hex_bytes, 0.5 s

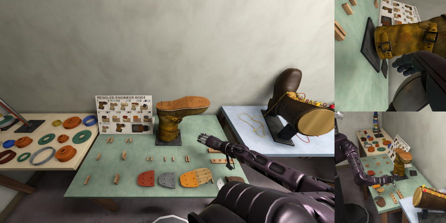R 236 581 384, 0 79 61, -91 -26 34, 81, tips 13 -16 100, 18 94 101, 3 95 102, -10 95 99, -24 92 82. Base. Camera 683, 0 65 76, 100 0 0

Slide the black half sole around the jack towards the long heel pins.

7F680581E800801800000800800800800800800800800800800800800800800800C7255D800
